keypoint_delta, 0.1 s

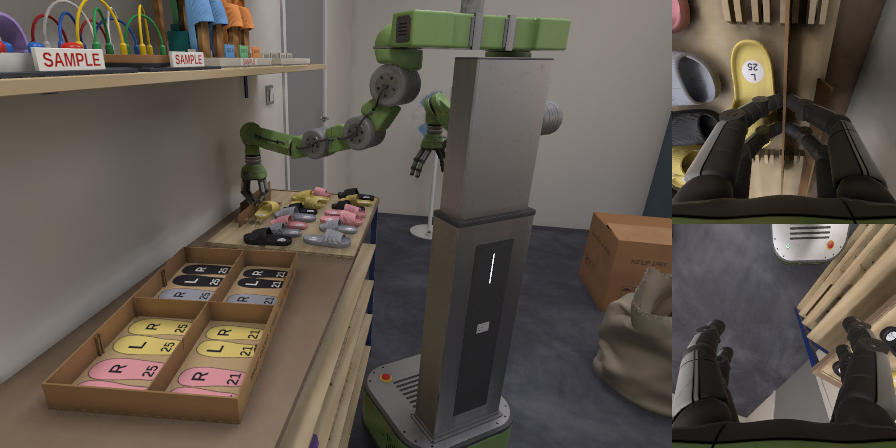R 377 412 1669, 0 100 0, -91 0 -41, 126, tips 18 -74 147, 18 74 147, -18 74 147, -18 -74 147. L -302 517 1589, 0 100 0, -98 0 20, 0, tips 18 8 146, 18 -7 147, -18 -7 146, -18 8 146. Base. Camera 575, 0 36 93, 100 -1 0

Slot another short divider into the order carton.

L499497499t500492496i500513493m500512495r500487494 B500500500
